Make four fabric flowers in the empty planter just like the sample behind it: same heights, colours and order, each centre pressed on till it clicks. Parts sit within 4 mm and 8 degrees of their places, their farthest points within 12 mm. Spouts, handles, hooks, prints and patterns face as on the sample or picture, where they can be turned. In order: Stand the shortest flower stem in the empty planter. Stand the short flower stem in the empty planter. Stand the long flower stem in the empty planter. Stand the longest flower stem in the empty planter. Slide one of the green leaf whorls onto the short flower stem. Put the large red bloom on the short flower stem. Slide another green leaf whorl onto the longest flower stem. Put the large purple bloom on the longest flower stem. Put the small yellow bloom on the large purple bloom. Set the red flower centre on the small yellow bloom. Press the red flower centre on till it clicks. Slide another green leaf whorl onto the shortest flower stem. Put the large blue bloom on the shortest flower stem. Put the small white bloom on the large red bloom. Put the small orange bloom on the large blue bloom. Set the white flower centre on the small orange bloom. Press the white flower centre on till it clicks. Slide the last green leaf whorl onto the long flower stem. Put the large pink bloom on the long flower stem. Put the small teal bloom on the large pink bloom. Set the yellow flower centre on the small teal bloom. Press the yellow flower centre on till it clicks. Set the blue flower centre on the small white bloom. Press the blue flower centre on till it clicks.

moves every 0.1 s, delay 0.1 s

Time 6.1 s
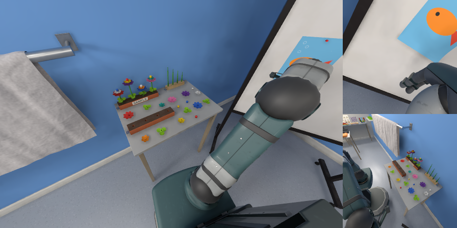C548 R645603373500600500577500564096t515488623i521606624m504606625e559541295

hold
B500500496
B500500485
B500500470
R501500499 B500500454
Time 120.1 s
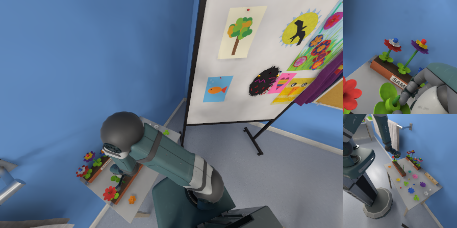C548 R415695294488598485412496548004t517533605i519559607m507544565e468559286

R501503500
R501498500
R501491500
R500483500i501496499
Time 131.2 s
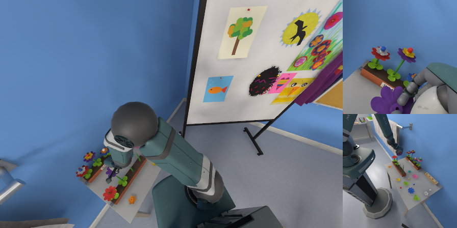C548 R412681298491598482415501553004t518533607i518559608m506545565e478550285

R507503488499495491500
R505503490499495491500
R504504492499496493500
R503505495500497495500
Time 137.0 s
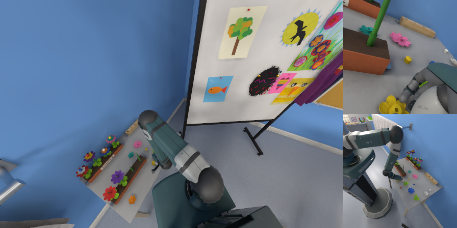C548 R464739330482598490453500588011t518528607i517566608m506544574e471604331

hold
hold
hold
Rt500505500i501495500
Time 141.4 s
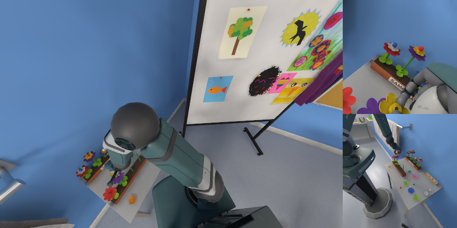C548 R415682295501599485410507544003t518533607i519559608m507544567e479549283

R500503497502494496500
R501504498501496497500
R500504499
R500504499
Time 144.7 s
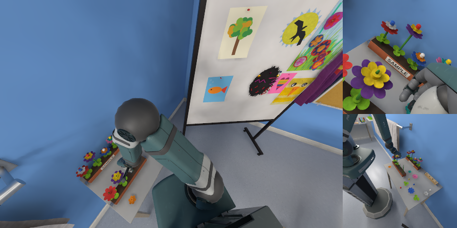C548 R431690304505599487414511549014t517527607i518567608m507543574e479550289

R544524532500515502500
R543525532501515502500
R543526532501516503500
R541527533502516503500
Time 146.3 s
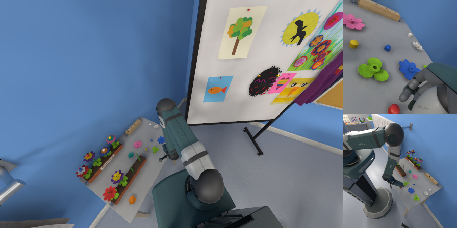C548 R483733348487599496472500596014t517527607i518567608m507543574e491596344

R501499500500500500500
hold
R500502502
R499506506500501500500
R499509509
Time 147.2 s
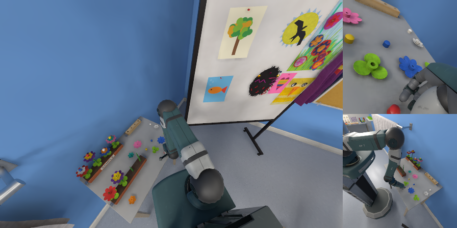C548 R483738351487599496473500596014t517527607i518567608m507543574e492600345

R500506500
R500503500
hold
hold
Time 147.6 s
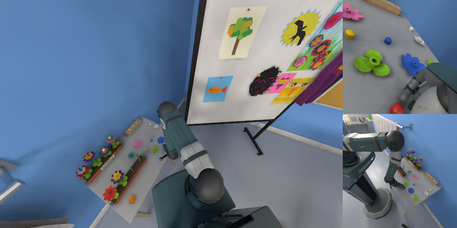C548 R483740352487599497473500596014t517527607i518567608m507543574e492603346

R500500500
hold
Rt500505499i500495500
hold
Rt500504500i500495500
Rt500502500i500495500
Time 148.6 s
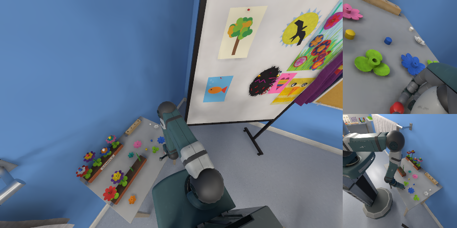C548 R483740352487599497473500596007t517530606i518561608m507543574e492603346

R500498500t501505498i501496498
R500492500t501505498i501494498m500500497
R497484496500499500500t500505499m500500497
R489477487500495500500m500500497
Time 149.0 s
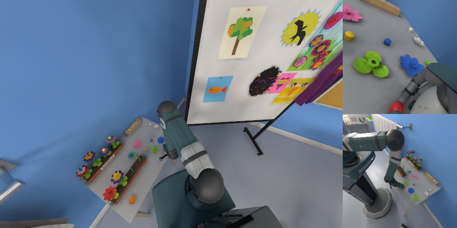C548 R483738352487599497473500596005t518532606i518560608m507544571e492602345

R481472478500492500500t500505498i501494497m500500497
R474468472500489500500m500500497
R469467468500487500500
R467468466500485500500m500500497
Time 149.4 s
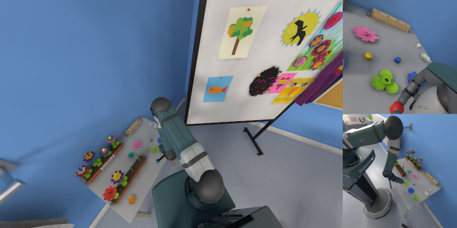C548 R475726343487599495461500592004t518532606i518560608m507544567e486591339

R465469466499485500500
R464469466499485500500
R463469466499485500500m500501498
R463470467500485500500
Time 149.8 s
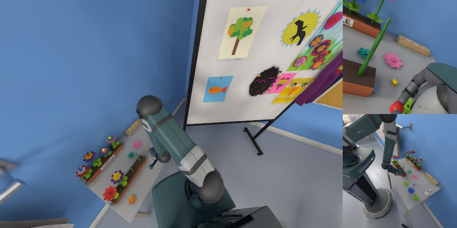C548 R462713329489599492443500582004t518532606i518560608m507544565e477577324

R462471468500485501500
R461472467500485500500
R460472467499486500500
R459472468499487500500
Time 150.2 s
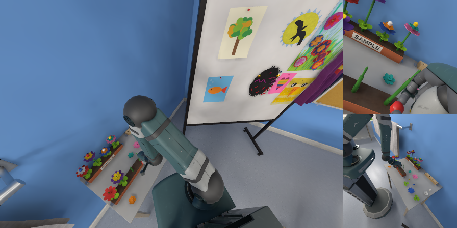C548 R447702316491599490427500568005t518532606i518560608m507545563e474563307

R459472468499487501500
R459473469500487501500
R459473470500488500500
R459474471499489500500
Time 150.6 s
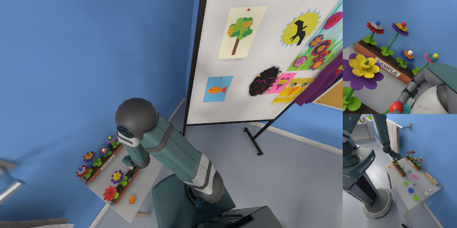C548 R430690304493599489416500553005t518532606i518560608m507545563e476553293

R464478475499492500500
R473485481500494500500
R483491489500496501500
hold
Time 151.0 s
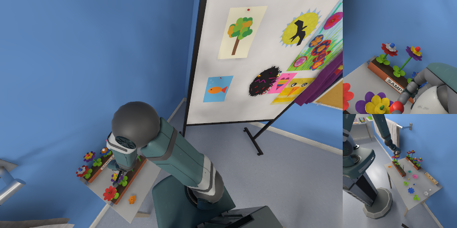C548 R417682296494599488410500544005t518532606i518560608m507545563e479549284

R498499498
hold
hold
R500503497
R499506496500500501500
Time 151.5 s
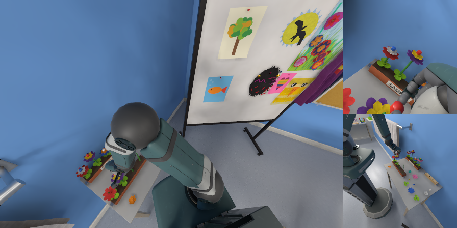C548 R416682295494599488410500543005t518532606i518560608m507545563e479549284

R499509496500500502500
R499509497500500502500
R499507498
R500504499500500501500
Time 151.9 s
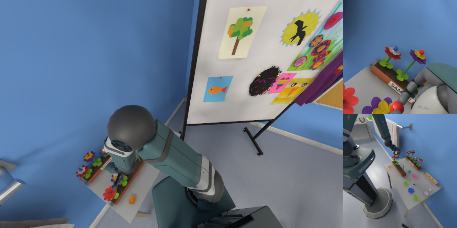C548 R416685293492599488410498543005t518532606i518560608m507545563e476551284

R500503500
R500504500
R500505500
R500504500
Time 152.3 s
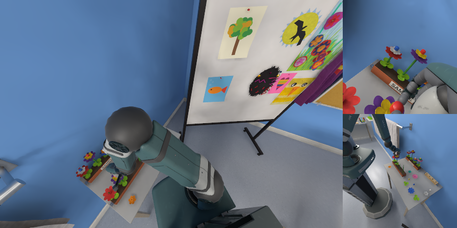C548 R415687293491599488410497543005t518532606i518560608m507545563e474552284

R500503500
hold
hold
hold
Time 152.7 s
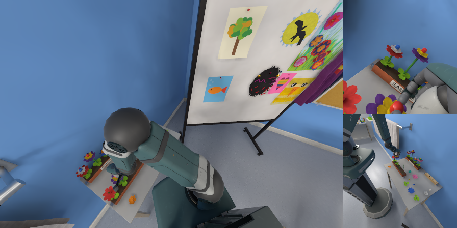C548 R415688293491599488410497543005t518532606i518560608m507545563e473553284

Rt500502499i501496498
R500499500t500499500i500499500
R500496500500499499500t500498500i500502500
R500494499500499498500t500497501i500503500
R500493499500499498500t500498500
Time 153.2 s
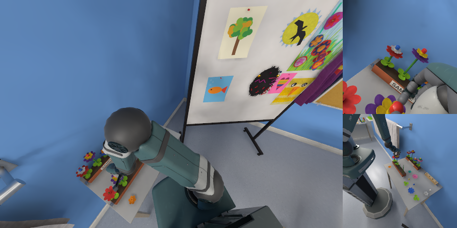C548 R415687293492599488409498542007t518531606i518562608m507545563e474553284

R500494499500499498500
R500496499t500501500m500499504
Rt500501500m500499507
Rm500498507
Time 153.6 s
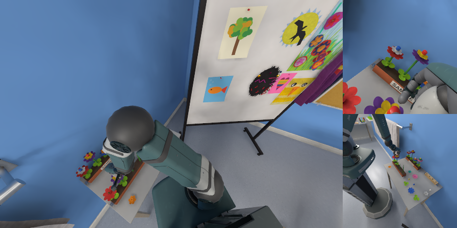C548 R415685293494599488409500541009t518530607i518563608m507544565e476551283

Rm500500506
Rt499505500i500495500m499500505
hold
Rt500505500i501494500
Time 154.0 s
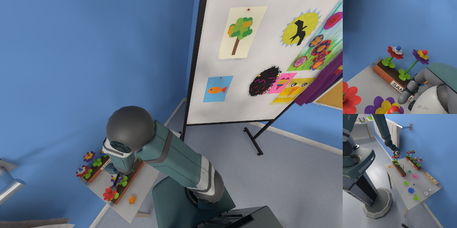C548 R415685293494599488409500541005t517532607i518561608m506543573e476551283

Ri501494500
Ri501494500
Rt500501499i500494499
Rt500502499
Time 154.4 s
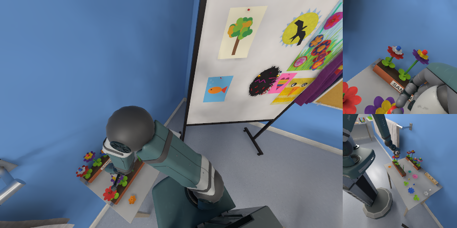C548 R415685293494599488409500541000t518536607i519554609m506543574e476551283

Rt500503500
Rt500503500
R500501500t500504500
R500502501t500504500
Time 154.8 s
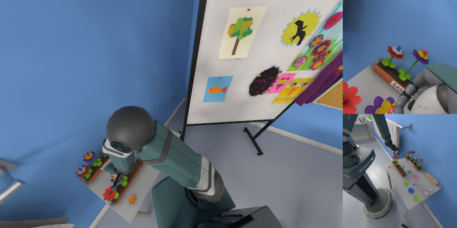C548 R415685293494599488409500541000t518538606i519552608m506543574e476551283

R501505500t500502500
R502508500t500501499i500497499m500501499
R503512499t501509494i502489493m500500498
R503515499t503517488i504482487m500500497
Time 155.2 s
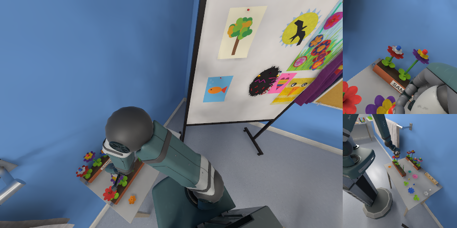C548 R415686293493599488409499542000t518540605i519552607m506543573e475552284

R502516499t504522485i505479484m500500497
R503516499i504480486m500500497
Ri504480487m500500497
Rt500500503i500499503m500500504
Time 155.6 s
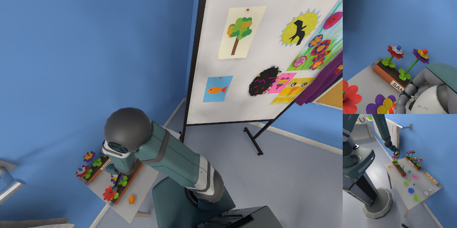C548 R415687293492599488409498542000t518541603i520551604m506543570e473553284

R501512499
R501508499
R500504500i499500503
R500500500
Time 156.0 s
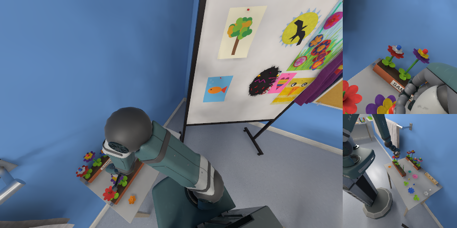C548 R415687293493599488409499542000t518540604i520551605m506543574e474552284

R499499500t500501502
R499499500t501503499i501496499
Rt502513492i503487492m500500497
R500500500t504521485i505480484
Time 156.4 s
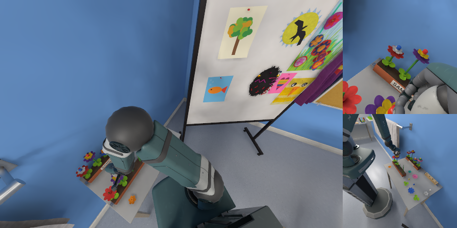C548 R415686293494599488409500541000t518540606i520552607m506543574e475552283

Rt504523483i505479482m500500497
Ri505480483m500500497
Ri505480484
Rt503515489i503487490m500500499
Rt501500497i500503497m500500502
Rt500488501i498515500
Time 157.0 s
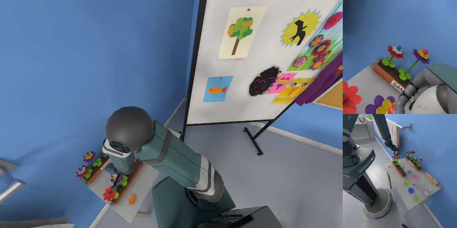C548 R415686293494599488409500541000t518541606i519550607m506543569e475552283

Rt500486502i498516501m500500502
Rm500500502
Rt499494500m500500502
Rm500500503
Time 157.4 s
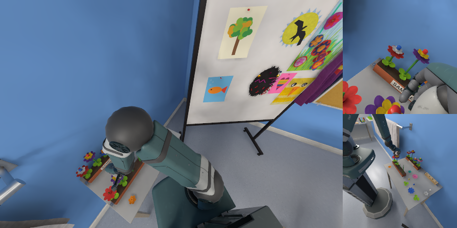C548 R415686293494599488409500541011t518528607i518566607m506543572e475552283

hold
R500501501
R499502501
R499504501
R500506500
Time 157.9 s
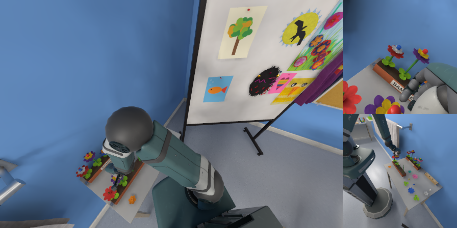C548 R415686293494599488409500542012t517527606i518567607m506543574e475552284

R500506500
R500504500
hold
hold
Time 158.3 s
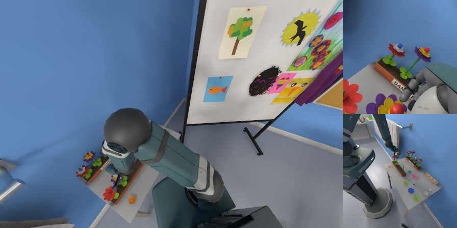C548 R415688293494599488409500542012t517527606i518567607m506543574e473553284

hold
Rt501504500i501495500
hold
Ri500495500
Rt500503500i500495500
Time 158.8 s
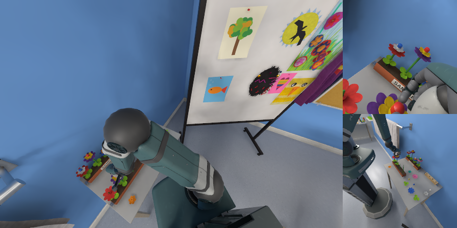C548 R415688293494599488409500542007t518530606i518563608m506543574e473553284

Ri500495500
Rt500499499i500499499
Rt500501499i500498498m500500497
Rt501504498i501496497
Ri501496498m500500497
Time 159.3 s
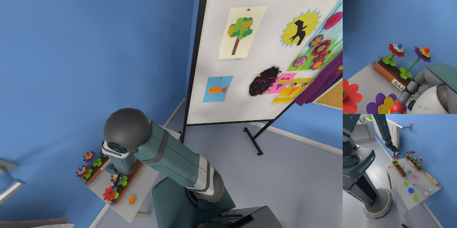C548 R415688293494599488409500542007t517530606i518561607m506543574e473553284

R501499500t501505498i501494498m500500497
R502498500t500505498m500500497
R502497500m500500497
Rm500500497
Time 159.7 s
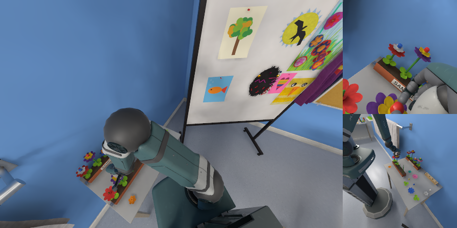C548 R415688293494599488409500542005t518532606i518560608m506543570e474553284

Rm500500497
hold
Rm500500497
hold
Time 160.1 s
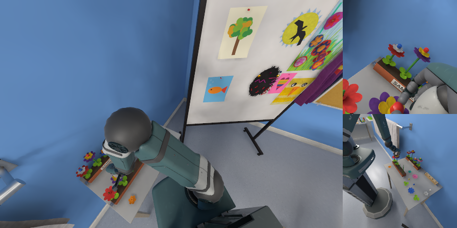C548 R415688293494599488409500542004t518532606i518560608m506543566e474553284

hold
Rm500501498
hold
hold
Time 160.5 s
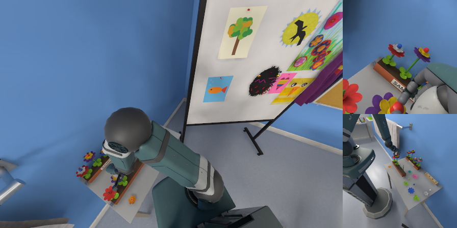C548 R415688293494599488409500542005t518532606i518560608m506544564e474553284

hold
hold
hold
R500501500
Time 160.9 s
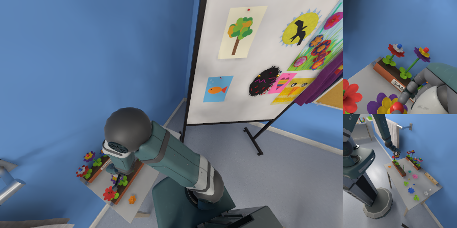C548 R415688293494599488409500542005t518532606i518560608m506545563e474553284

R500502500
hold
hold
hold
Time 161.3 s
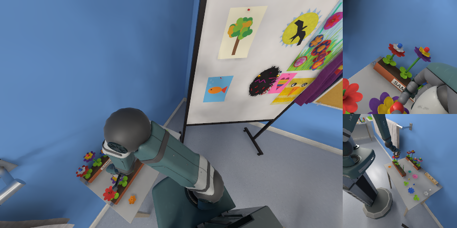C548 R415688293494599488409500542005t518532606i518560608m506545563e474553284

Rt500502499i501497499
Rt500500499i500499500
Rt500498500i500502500
Rt500495500i499504499
Rt499494502i499506499m500499503
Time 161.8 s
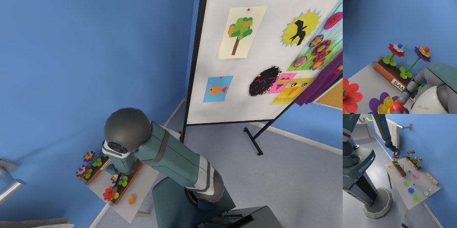C548 R415688293494599488409500542006t518532606i518561608m506545563e474553284

Rt499495500m500499506
Rt500498500m500500507
Rt500500499m500500506
R501497500t500501500m500500506
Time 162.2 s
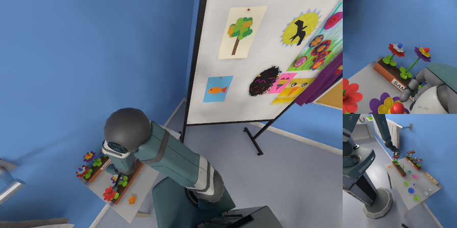C548 R415688293494599488409500542014t517526607i517567607m506543568e474553284

R501491501
R508489506500502500500
R519493514499505500500
R530500523499510501500m500500501
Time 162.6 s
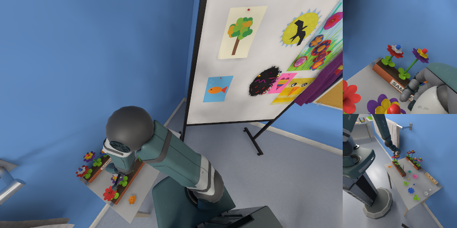C548 R417686294494599488409500542014t517527607i517567607m506543573e476551284

R539507531498514501500
R542512536497517501500
R540515538497518502500
R537517538497519503500
